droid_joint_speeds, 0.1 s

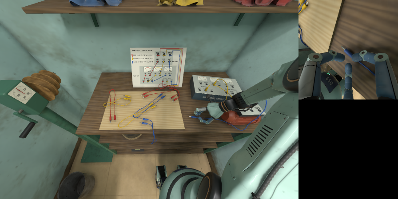R joints 36 26 118 44 56 30, 356 -111 931, 10 56 -83, -14 -81 -56, 19, tips 0 -18 132, 15 9 133, -15 9 132. Torso joints 279. Base. Camera 47 209 1521, 60 -1 -80, -1 -100 0

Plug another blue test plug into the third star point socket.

[-0.04, 0.02, 0.04, 0.07, -0.07, -0.01, 0.87, 0.000, 0.000, 0.000, 0.000, 0.000, 0.000, 0.000, 0.000, 0.000, 0.000, 0.000, 0.000, 0.00]
